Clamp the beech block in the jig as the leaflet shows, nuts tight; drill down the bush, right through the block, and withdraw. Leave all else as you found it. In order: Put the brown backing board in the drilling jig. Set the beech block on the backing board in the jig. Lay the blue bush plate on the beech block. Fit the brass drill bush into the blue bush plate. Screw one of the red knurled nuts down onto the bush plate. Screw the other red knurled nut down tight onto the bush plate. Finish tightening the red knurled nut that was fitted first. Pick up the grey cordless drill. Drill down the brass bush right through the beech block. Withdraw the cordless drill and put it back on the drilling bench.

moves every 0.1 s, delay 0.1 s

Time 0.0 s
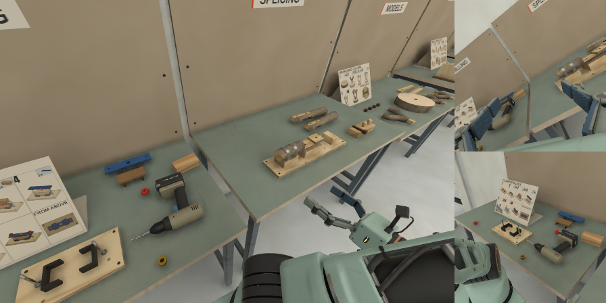C541 R568613339446507584581531550138e581524265 E475541

hold
E509501
E533505
E567511
E599516
E621519
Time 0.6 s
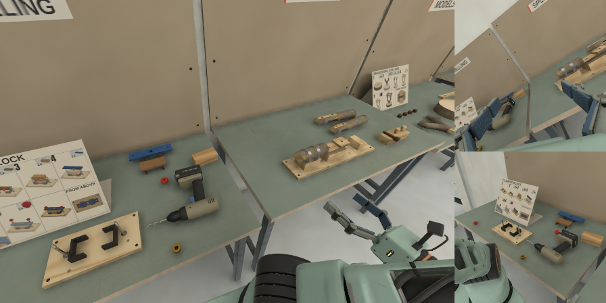C542 R586612326461507592588531535138e586524250 E485542

E630520
E622519
E600515
E565510
hold
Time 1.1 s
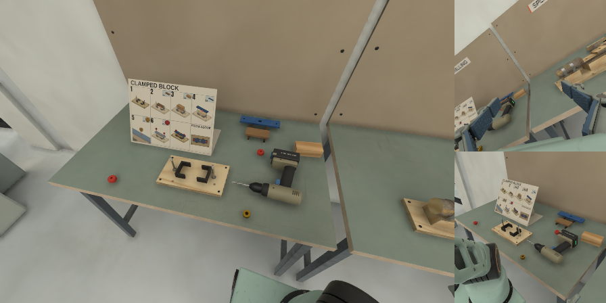C548 R625610256523507597592531476138e580522196 E521548

hold
hold
hold
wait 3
R500497500
R500491500e500491500
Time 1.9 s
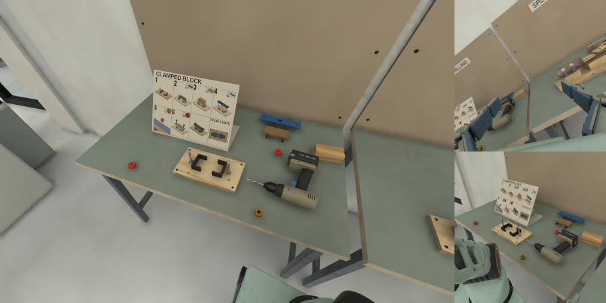C549 R627610247530507595590531469138e577522190 E526549

R500483500e500483499
R500477500e499477501
R500474500e498475504
R500477500e499478502
R500480500e500481500
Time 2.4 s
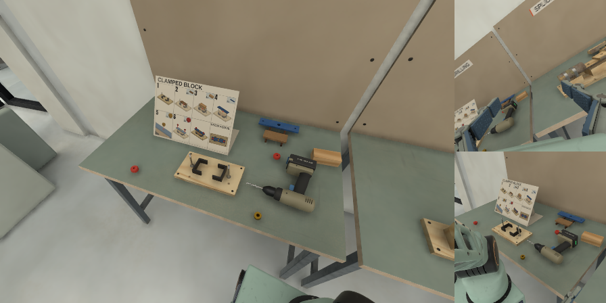C549 R627608247531507595590531469138e577520191 E526549

R500482500e501482499
R500481500e501481499
R500481500e501481499
R500483500e502483497
R500490500e503489496
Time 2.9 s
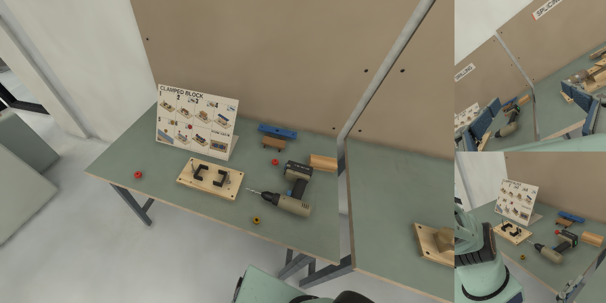C549 R627608247530507595590531469138e577520191 E526549

hold
hold
hold
hold
hold
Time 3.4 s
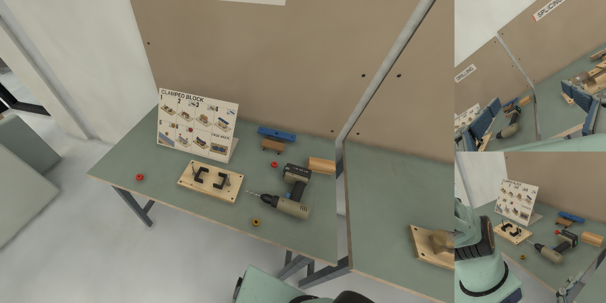C549 R627610247530507595590531469138e578522190 E526549

R500500500 B501502502
B506508507
B512516513
B517524518
B519529522
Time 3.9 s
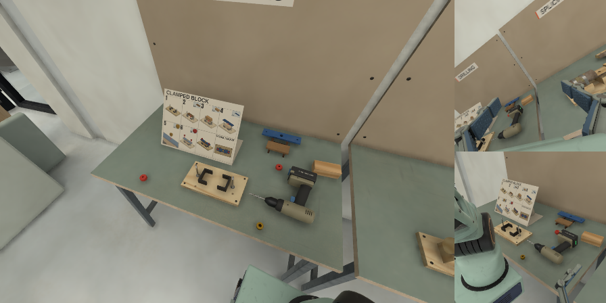C549 R627610247530507595590531469138e578522188 E526549

B520530524
B519528523
B516524519
B512517514
B506508507
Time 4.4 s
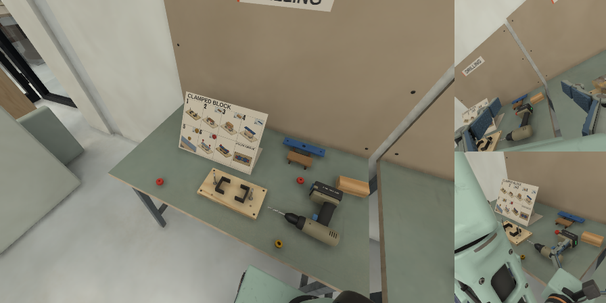C549 R627610247530507595590531469138e578522188 E526549

hold
hold
hold
hold
hold
hold
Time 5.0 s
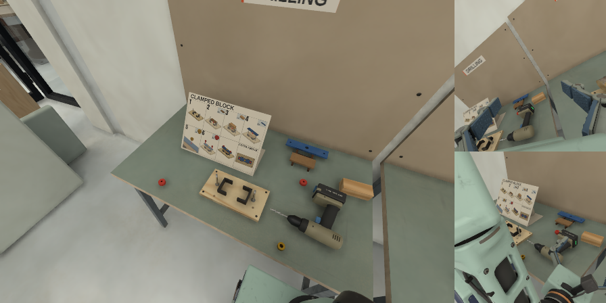C549 R627610247530507595590531469138e578522190 E526549

R500502503499498500500
R499504508499495501500
R498506513498492502500
R497508517497489502500
R497511521496486501500
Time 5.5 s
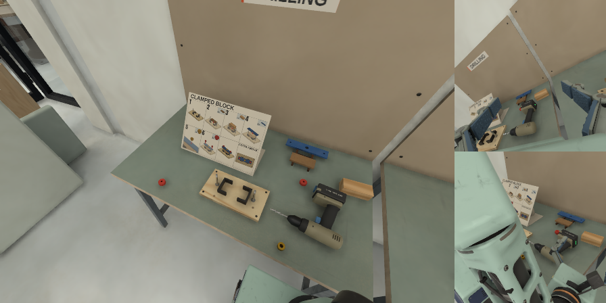C549 R626612251521510597592532477138e580522191 E526549

R496514525495484502500e519506509
R495516528493481502500e521507512
R494518530492479501500e525507517
R494521533490478501500e528508522
R494523535489477500500e528508525
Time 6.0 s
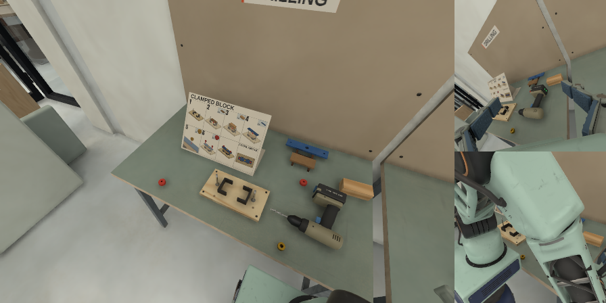C549 R624621266486521597594533506138e592526197 E526549

R495524535488476498500e528509529
R496525537488476497500e528510534
R498526539487477495500e527510538
R499527542487477493500e525510541
R501527547487477490500e523511546
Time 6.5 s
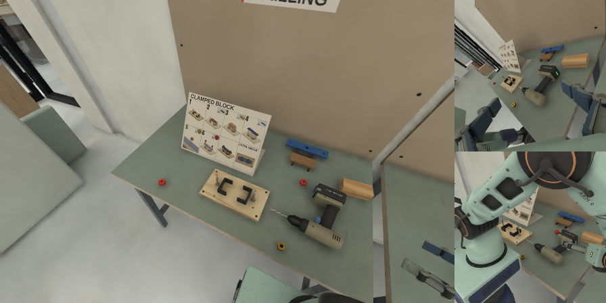C549 R621635287447543573585534541138e608533214 E526549

R502526550488478488500e519511549
R502525555489480487500e516512551
R501523560491482486500e511512553
R500519564493484484500e506511553
R497516567496485484500e502510552
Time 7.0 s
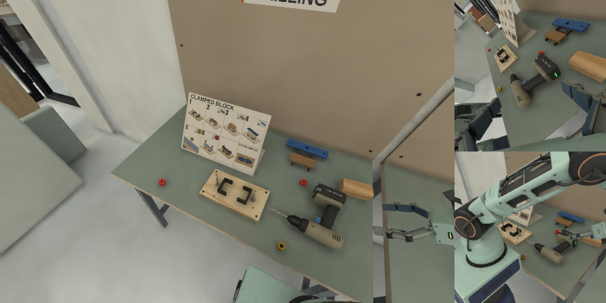C549 R622649318437568538570527566138e619541242 E526549

R493513569498487484500e498510552
R490511572499488484500e494511551
R485508571501490485500e490510548
R481505569503492486500e488509544
R479502565504493488500e486508540
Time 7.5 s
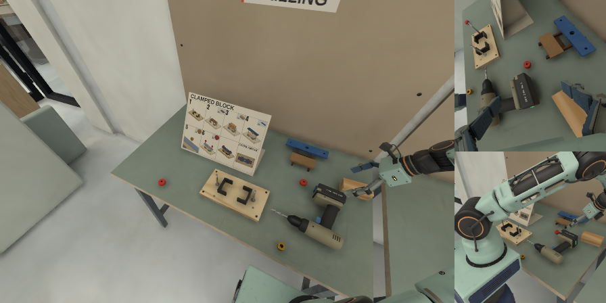C549 R616655357452585522557511581138e618548271 E526549

R476500562505494489500e485508537
R475499556505495490500e484506531
R475498549505496492500e485507528
R477497543505497494500e486506523
R479497535505497495500e488504518
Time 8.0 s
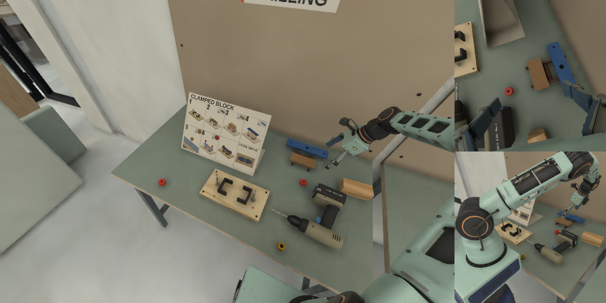C549 R602655388464590524548496587138e609554292 E526549

R482497528505498496500e490502514
R486498520503499497500e491501511
R492499512502499498500e495501506
R496499506
hold
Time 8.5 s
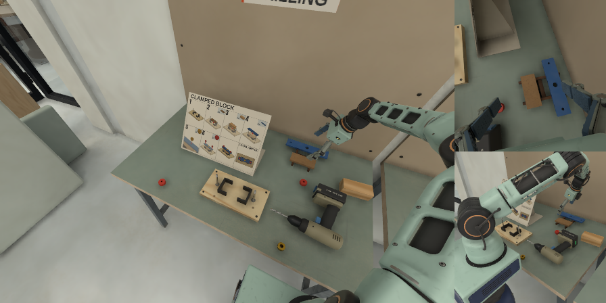C549 R595654400469591528545488589138e604556300 E526549

hold
hold
hold
R501505501500500500490
R502510503500500500472
R503516506
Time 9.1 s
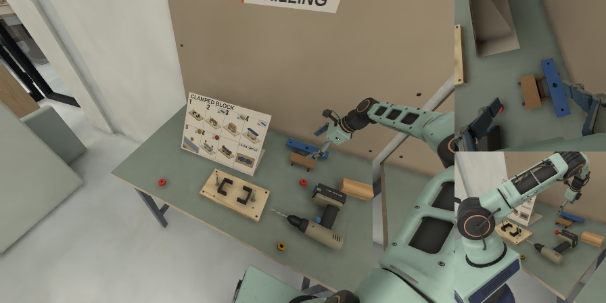C549 R595655401469591528545488589137e604557301 E526549

R504519507500501500460
R504521507500501500470
R504520507501500500474
R503517506
R502513505500500499496
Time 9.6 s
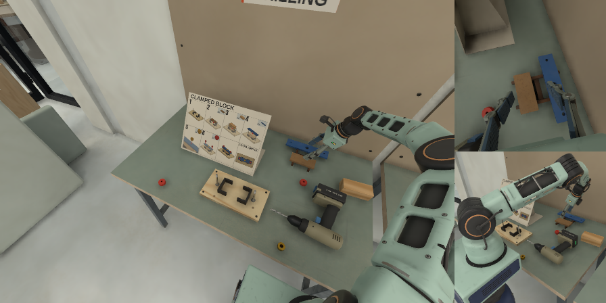C549 R597666404468590528545488588082e603566305 E526549

R501507503
R501503501
R501501501
hold
R500501500
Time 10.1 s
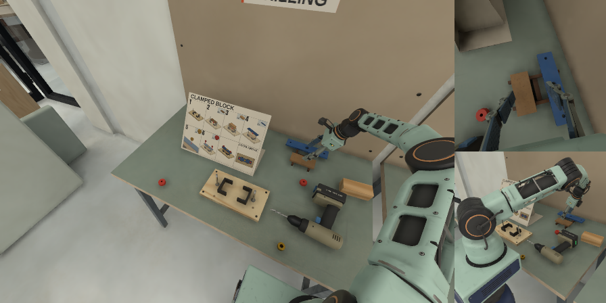C549 R597669405469591528545488588079e602569307 E526549

hold
hold
hold
R497504496
R494509493500501501500
R492513491
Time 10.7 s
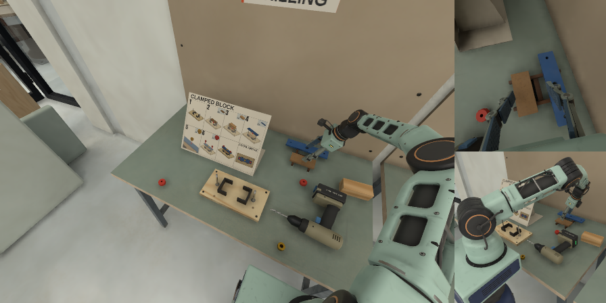C549 R596670404469591528545488588079e602569306 E526549

R492516491
R494516494e504506497
R496515498
R498511500
R499507500
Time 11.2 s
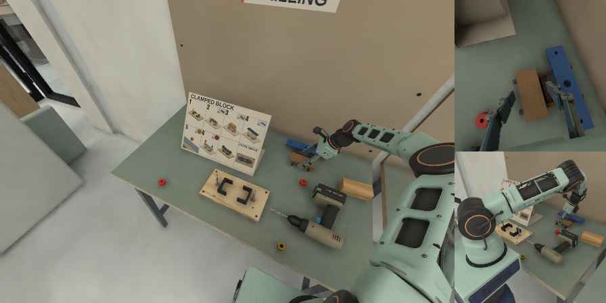C549 R593678401469591529546488588079e604571305 E526549

hold
hold
R500500500500500500464
hold
hold
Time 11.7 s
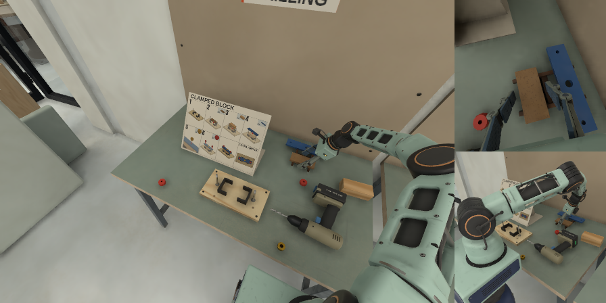C549 R593679401469591529546488588071e604572305 E526549

hold
hold
hold
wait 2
R500487500
R498474498
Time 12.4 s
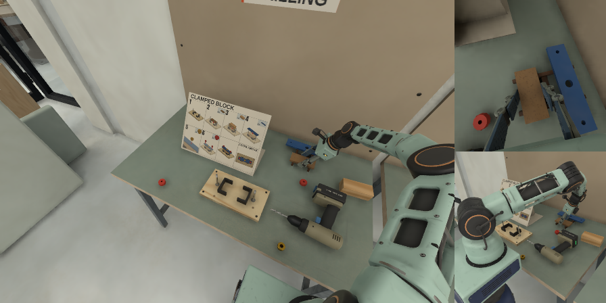C549 R593679401469591529546488588055e604572305 E526549

R490461492
R480456484
R471460475e497452480
R463469469499500500500e494454479
R458478466499499499500e490458481
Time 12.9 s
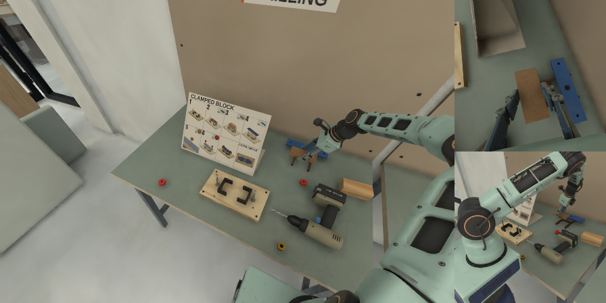C549 R585660395469591529546487588055e603552298 E526549

R456483465
R456487465498499500500
R456489465
R453490466498499500500
R453489467e475472492
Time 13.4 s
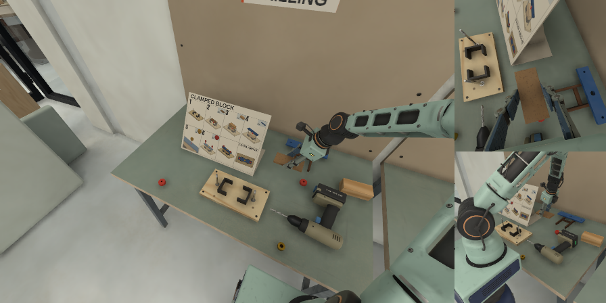C549 R561650375471591528546487588055e594529289 E526549

R451489470499499499500e472474493
R451490473
R447491478
R446491484499500500500
R445493492499499499500
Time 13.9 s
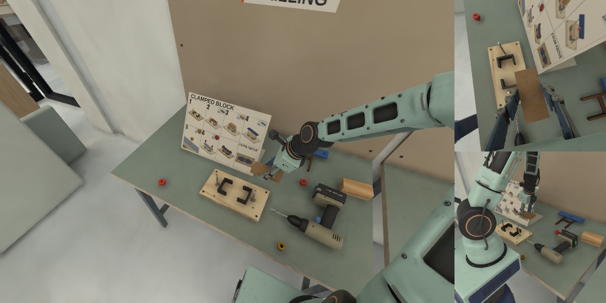C549 R534644360472592527545487589055e576515286 E526549

R447497498499499499500
R456505501
R469512501
R483515500
R494515500
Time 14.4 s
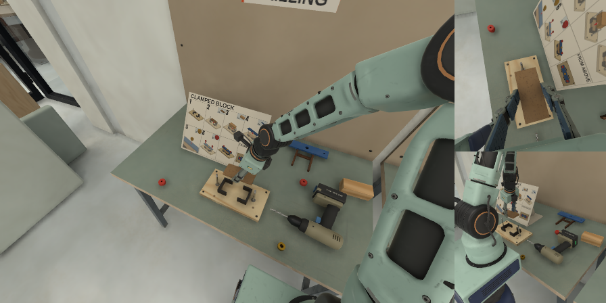C549 R508646358473593526544488589055e556512293 E526549

R499510500
R500505500
hold
R500501500
hold
